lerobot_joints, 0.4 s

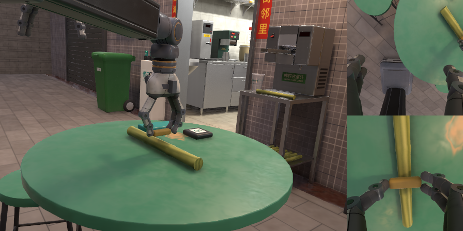R joints 16 83 263 1 -81 26, 711 -360 781, 4 0 -100, 74 -68 3, 51, tips 0 -35 145, 12 34 146, -12 34 147. L joints -23 103 263 0 -103 113, 664 -91 1009, 0 0 -100, 0 -100 0, 126, tips 0 75 145, 12 -74 147, -12 -74 147. Torso joints 595. Camera 6 -496 983, 96 14 -22, 16 -99 6
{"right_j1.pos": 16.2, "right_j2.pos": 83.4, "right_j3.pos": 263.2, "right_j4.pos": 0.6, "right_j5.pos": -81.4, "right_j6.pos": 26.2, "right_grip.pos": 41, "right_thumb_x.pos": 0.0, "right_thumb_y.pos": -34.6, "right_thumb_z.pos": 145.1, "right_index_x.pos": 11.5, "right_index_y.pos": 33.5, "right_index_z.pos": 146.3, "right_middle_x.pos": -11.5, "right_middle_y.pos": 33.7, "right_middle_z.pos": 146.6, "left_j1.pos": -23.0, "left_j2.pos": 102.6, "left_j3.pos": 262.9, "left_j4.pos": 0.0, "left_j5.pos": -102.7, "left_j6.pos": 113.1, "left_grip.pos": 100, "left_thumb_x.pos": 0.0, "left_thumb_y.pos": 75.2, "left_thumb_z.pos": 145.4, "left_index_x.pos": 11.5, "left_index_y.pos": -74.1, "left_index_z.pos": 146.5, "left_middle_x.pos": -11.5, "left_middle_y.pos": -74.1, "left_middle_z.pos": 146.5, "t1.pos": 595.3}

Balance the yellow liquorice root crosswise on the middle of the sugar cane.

{"right_j1.pos": 16.2, "right_j2.pos": 82.5, "right_j3.pos": 265.7, "right_j4.pos": 0.6, "right_j5.pos": -80.4, "right_j6.pos": 26.0, "right_grip.pos": 29, "right_thumb_x.pos": 0.0, "right_thumb_y.pos": -26.3, "right_thumb_z.pos": 143.3, "right_index_x.pos": 11.5, "right_index_y.pos": 26.9, "right_index_z.pos": 145.3, "right_middle_x.pos": -11.5, "right_middle_y.pos": 27.0, "right_middle_z.pos": 145.6, "left_j1.pos": -23.0, "left_j2.pos": 102.6, "left_j3.pos": 262.9, "left_j4.pos": 0.0, "left_j5.pos": -102.7, "left_j6.pos": 113.1, "left_grip.pos": 100, "left_thumb_x.pos": 0.0, "left_thumb_y.pos": 75.2, "left_thumb_z.pos": 145.4, "left_index_x.pos": 11.5, "left_index_y.pos": -74.1, "left_index_z.pos": 146.5, "left_middle_x.pos": -11.5, "left_middle_y.pos": -74.1, "left_middle_z.pos": 146.5, "t1.pos": 595.4}
